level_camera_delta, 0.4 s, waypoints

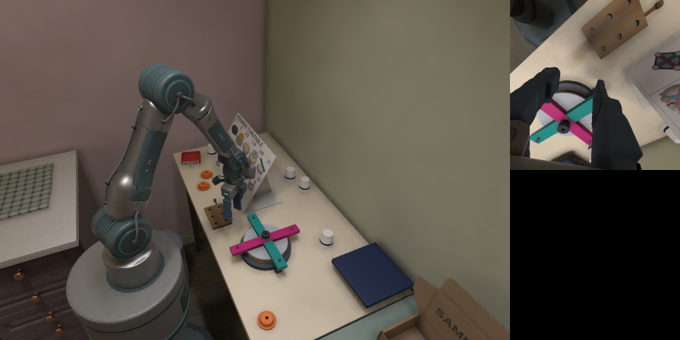R -72 899 931, 3 100 4, 48 -5 88, 56. Base. Camera 1022, 0 61 79, 100 0 0

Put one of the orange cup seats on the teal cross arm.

R391520627505472499500 B500500500
